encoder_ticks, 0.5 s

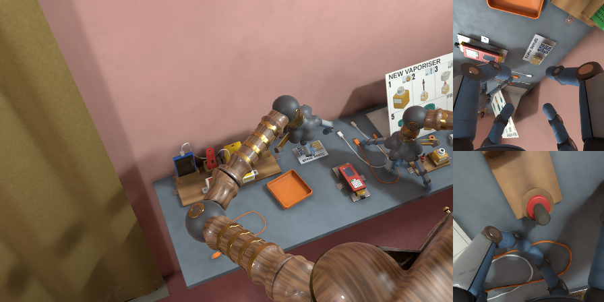R joints 84 70 -117 107 61 -72 -68, 509 -469 0, 0 0 -100, -19 98 0, 0, tips 0 -8 163, 146 0 158, 0 9 163, -146 0 158. L joints 19 64 -82 93 68 -69 -52, 687 -175 209, 11 -48 -87, 54 76 -36, 90, tips 0 55 179, 54 0 179, 0 -55 178, -54 0 179. Torso joints 507. Base. Camera -44 514 1425, 54 -27 -80, -51 -86 -6
3005,2840,713,3269,2741,1231,1274,0,0,-8,163,146,0,158,0,9,163,-146,0,158,2269,2775,1116,3109,2820,1264,1457,90,0,55,179,54,0,179,0,-55,178,-54,0,179,507,0,0,2048

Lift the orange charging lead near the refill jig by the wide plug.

3006,2841,713,3269,2742,1231,1273,0,0,-2,160,140,0,162,0,0,158,-142,0,161,2268,2776,1116,3108,2820,1263,1457,89,0,55,179,54,0,179,0,-54,178,-54,0,179,506,0,0,2048
